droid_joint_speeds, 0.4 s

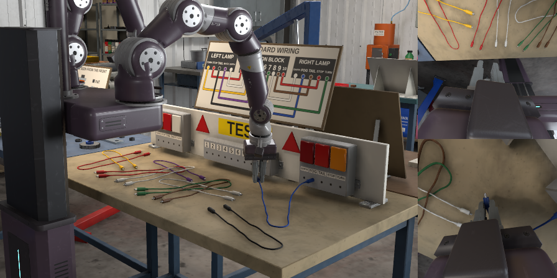R joints 10 49 37 78 49 14 -108, 481 -218 52, 15 17 -97, 77 -64 1, 11. L joints 2 12 15 128 -5 35 -13, 303 209 266, -18 4 -98, -25 -97 0, 21. Torso joints 873. Base. Camera -748 -1298 530, 67 71 -21, 73 -69 0

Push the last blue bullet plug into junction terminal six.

[-0.40, 0.24, -0.90, 0.46, -1.61, 0.19, 1.97, 1.00, 0.00, 0.00, 0.00, 0.00, 0.00, 0.00, 0.00, 0.78, 0.000, 0.000, 0.000, 0.000]
